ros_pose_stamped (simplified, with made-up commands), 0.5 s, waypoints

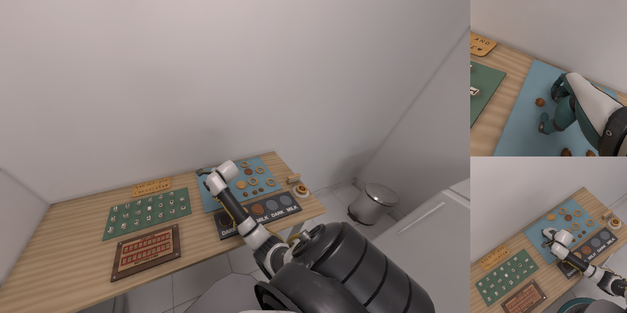R 517 -302 45, 11 21 -97, 88 -48 -1, 34, tips 16 13 110, 15 81 111, 6 43 74, -10 40 66, -21 40 59. Base. Camera 63 -58 661, 58 -49 -65, -64 -77 1
pose: {position: {x: 0.5170, y: -0.3023, z: 0.0449}, orientation: {x: -0.855, y: -0.504, z: -0.101, w: 0.064}}
gripper: {position: 0.0340}
thumb: {thumb_x: 0.0157, thumb_y: 0.0131, thumb_z: 0.1099}
index: {index_x: 0.0153, index_y: 0.0808, index_z: 0.1108}
middle: {middle_x: 0.0063, middle_y: 0.0434, middle_z: 0.0740}
ring: {ring_x: -0.0102, ring_y: 0.0398, ring_z: 0.0659}
little: {little_x: -0.0214, little_y: 0.0398, little_z: 0.0586}
base: {forward: 0.0000, left: 0.0000, turn_left: 0.000}

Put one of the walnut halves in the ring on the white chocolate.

pose: {position: {x: 0.5245, y: -0.3046, z: 0.0386}, orientation: {x: -0.856, y: -0.503, z: -0.103, w: 0.060}}
gripper: {position: 0.0346}
thumb: {thumb_x: 0.0156, thumb_y: 0.0131, thumb_z: 0.1099}
index: {index_x: 0.0153, index_y: 0.0807, index_z: 0.1109}
middle: {middle_x: 0.0063, middle_y: 0.0434, middle_z: 0.0741}
ring: {ring_x: -0.0102, ring_y: 0.0400, ring_z: 0.0653}
little: {little_x: -0.0214, little_y: 0.0390, little_z: 0.0593}
base: {forward: 0.0002, left: 0.0001, turn_left: 0.000}
